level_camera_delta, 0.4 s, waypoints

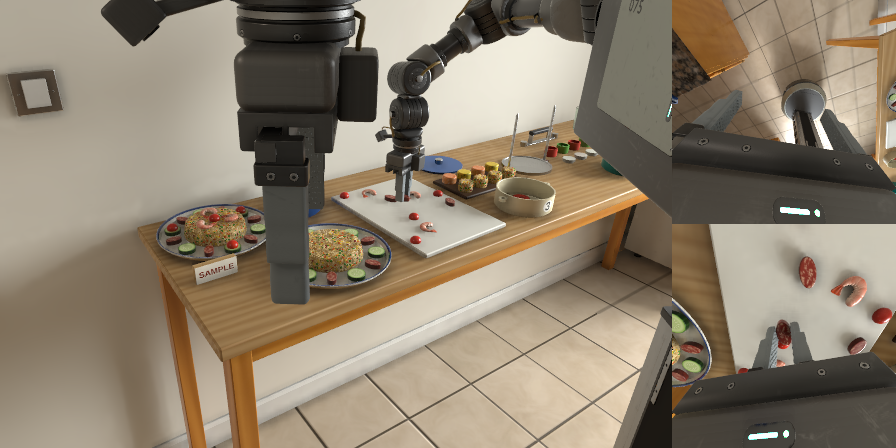R 171 544 1199, 0 100 0, 59 0 81, 19. L -21 163 302, 0 100 0, 5 0 100, 110. Camera 604, 0 46 89, 100 -1 0

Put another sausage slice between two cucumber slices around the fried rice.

R384480386500445499498 L499501500500500500500
